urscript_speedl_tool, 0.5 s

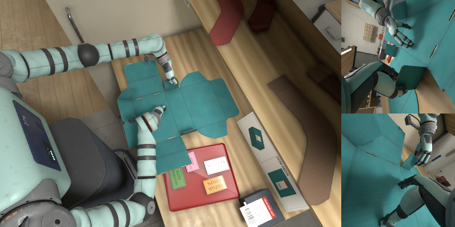R -42 899 368, 2 100 3, 44 -3 90, 81, tips 13 -10 102, 18 89 104, 4 89 106. L 37 849 541, 43 90 4, -27 8 96, 13, tips 13 -26 105, 17 -52 106, 3 -52 106. Base. Camera 912, 2 92 40, 100 -2 0

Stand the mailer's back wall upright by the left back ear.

speedl(in_tool([0.000, 0.000, 0.000, 0.00, 0.00, 0.00]), a=5) # right
rq_move(28) # right
set_thumb([-0.002, -0.002, -0.001]) # right
set_index([0.000, 0.000, 0.000]) # right
set_middle([0.001, 0.002, 0.000]) # right
speedl(in_tool([0.000, -0.009, 0.000, 0.00, 0.00, 0.00]), a=5) # left
rq_move(255) # left
set_thumb([0.000, -0.015, 0.000]) # left
set_index([0.000, 0.015, 0.001]) # left
set_middle([0.000, 0.017, 0.001]) # left
set_base([0.000, 0.000, 0.000])
